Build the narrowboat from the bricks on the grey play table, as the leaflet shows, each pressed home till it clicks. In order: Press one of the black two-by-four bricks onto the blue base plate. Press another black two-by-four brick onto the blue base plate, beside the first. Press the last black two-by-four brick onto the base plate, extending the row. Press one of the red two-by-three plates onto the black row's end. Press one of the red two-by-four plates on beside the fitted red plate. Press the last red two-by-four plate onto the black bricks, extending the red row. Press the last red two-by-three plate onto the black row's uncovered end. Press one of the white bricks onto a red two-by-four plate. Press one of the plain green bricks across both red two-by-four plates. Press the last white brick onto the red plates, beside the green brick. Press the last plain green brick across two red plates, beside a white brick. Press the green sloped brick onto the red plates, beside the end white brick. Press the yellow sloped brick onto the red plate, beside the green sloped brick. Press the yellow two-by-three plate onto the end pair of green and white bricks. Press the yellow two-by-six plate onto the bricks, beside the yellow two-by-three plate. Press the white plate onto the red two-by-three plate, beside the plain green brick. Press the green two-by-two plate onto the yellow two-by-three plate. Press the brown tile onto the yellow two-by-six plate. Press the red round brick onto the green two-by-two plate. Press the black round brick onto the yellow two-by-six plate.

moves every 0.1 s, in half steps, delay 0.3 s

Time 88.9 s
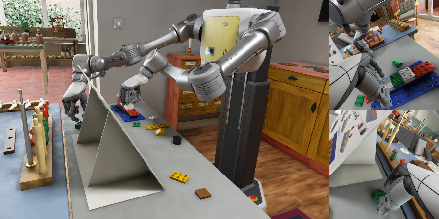C519 R423595480514599495468500405015t516528622i517573624m507547580r489544571e462543584 L466590521493599513587500550018t516474623i517425624m506453578r489456570e543547450

hold
R504514501
R503526503t500501500i500497499
R503524500t501504501i501494500
R503512500t501504500
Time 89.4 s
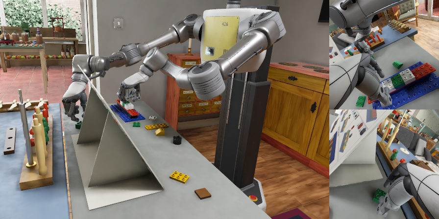C519 R423595480514599495468500405015t516528622i517573624m507547580r489544571e462543584 L466588521493599513587500550015t516472623i517426624m506453580r489457571e542546450

Rt501505500i501495500
Rt501505500i500495500
Rt500499500i500495500
Rt500501500i500499500
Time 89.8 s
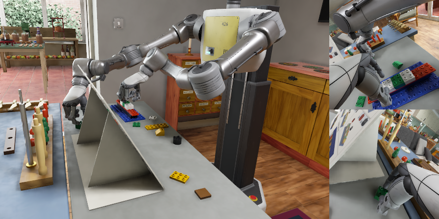C519 R423599480514599495468500405010t517532622i518568624m507547580r489544571e463545583 L466588521493599513587500550015t516472623i517426624m506453580r489457571e542546450

Rt501506498i501496498m500500499
Rt501511497i501493496m500500496r500500497
R504498498t501513496i502489495 L504500496
R504484498t501509497i501492496m500500497r500500497 L510494485499500499500
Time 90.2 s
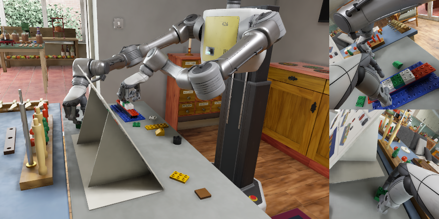C519 R423599480514599495468500405007t517533623i519564624m507547580r489544571e463545584 L466588521493599513587500550015t516472623i517426624m506453580r489457571e542546450

R507466501t501506498i501495498m500500497r500500497e487482521 L518490471e497484492
R519452509500506500500t500506498m500500497r500500497 L534488447497502500500e514480469
R532446521500514500500t500506498m500500497r500501497 L547488426497504500500e534482453
R556450536500524500500t500506498m500500497r500501497 L556488410499504499500e550480440
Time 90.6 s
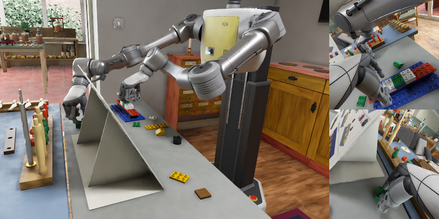C519 R423598480514599496468500405006t517534622i518565624m507547576r489544568e463545584 L467588520493599512587500550015t516472623i517426624m506453580r489457571e543546449

R575456548500532500500t500507498i501493497m500500497r500501497 L558490402497504497500e559476437
R585466555501536499500t500509497i501492496m500500497r500501497 L559492400497504497500e564472440
R588476557501538499500t501510497i502491496m500501497 L561492399497504497500e569470444
R590486558501540499500t501511496i502490495r500501499 L561492399497506497500e573468448
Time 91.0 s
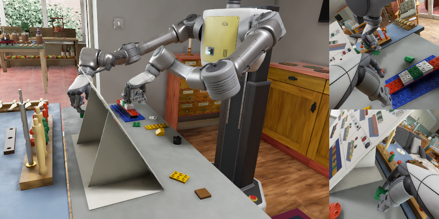C519 R429587484513599494459500409006t517534622i519565624m507547572r489545564e460543593 L475585506494599511588500548015t516472623i517426624m506453580r489457571e553542436

R591494557503540500500t501512496i502489495r500501499 L561494399497506497500e577466453
R591500557503538500500t501512496 L561494399496504499500e577460459
R590508556501538499500t501512496 L561494399496504499500e579452463
R582514552503536497500t501512496 L559492400497504497500
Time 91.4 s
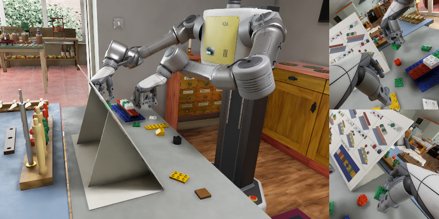C519 R447581496511599489435499424006t517534622i519565624m507548568r489546561e463551606 L488583485495600509589500545015t516472623i517426624m506453580r489457571e573536421

R571518544504530498500t501512496i502489494 L559494397497504497500
R547522528503520500500t501512496 L561494399497504497500
R528524514503510500500t501512496 L561494399497504497500
R513520506t501512496 L559494400496504499500e573438493
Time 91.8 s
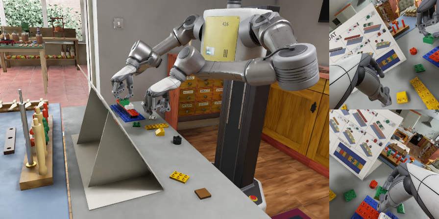C519 R464582508508599486417499445006t517534622i518565624m507548568r489547560e470561610 L500581464497600506591500542015t516472623i517426624m506453580r489457571e596525412

R506512502t501512496 L559494400496504499500
R503506500503500500500t501512496 L561494399496504499500
Rt501512496 L559494400497504497500
Rt501512496 L557496406499504499500
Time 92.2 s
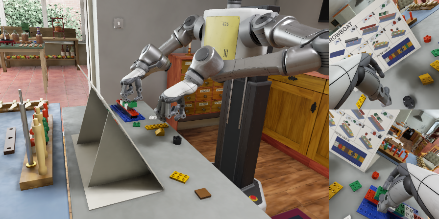C519 R471585512507599486412499453006t517534623i518565624m507548568r489547560e474566611 L512579443498600504592500539015t516472623i517426624m506453580r489457571e617513409

Rt501512496 L550494416497504500500
Rt501512496 L539496438
Rt501512496i502489495 L526498459499502499500
Rt501512496 L514502478
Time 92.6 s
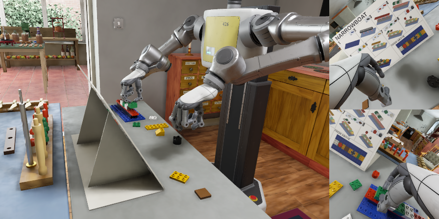C519 R471586513507599487412500453006t517534623i518565624m507548568r489547560e474566611 L524577423500600501593500536015t516472623i517426624m506453580r489457571e633500411

Rt501512496
Rt501512496
Rt501512495
Rt501512495
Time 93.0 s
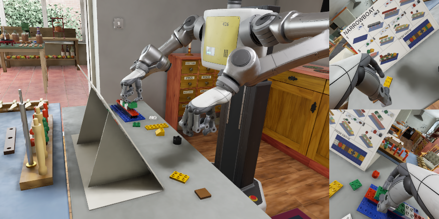C519 R471586513507599487412500453006t517534623i518565624m507548568r489547560e474566611 L530576413500600500594500534015t516472623i517426624m506453580r489457571e639495413

Rt501512496
Rt500512496
R501500499t500512496 L501504501
Rt500512496
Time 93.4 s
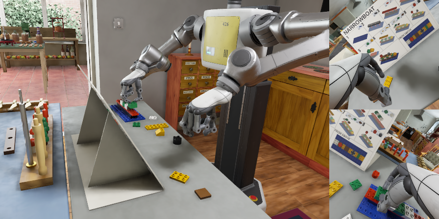C519 R471586513507599487412500453006t517534622i518565624m507548568r489547560e474566610 L530576413500600500594500534015t516472623i517426624m506453580r489457571e639495413

Rt500512496
Rt500512496
Rt500512495
R500506503500504500500t500512495
R496514510499508501500t500512496
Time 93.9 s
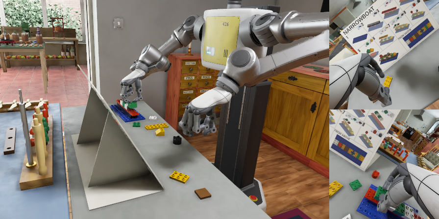C519 R471586513507599487412500453006t517534623i518565624m507548568r489547560e474566610 L530577413500600500594500534015t516472623i517426624m506453580r489457571e638496413

R496520510499510501500t500512496
R499518507t500512496
R501512501t500512496
R503508500t500512496
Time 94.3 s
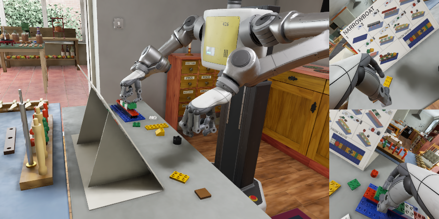C519 R470588514506599487410499456006t517534622i518565624m507548568r489547560e475567611 L530577413500600500594500534015t516472623i517426624m506453580r489457571e638496413

R503506500t500512496
R503506500t500512495
R503508500t500512495
R504512498t500512496
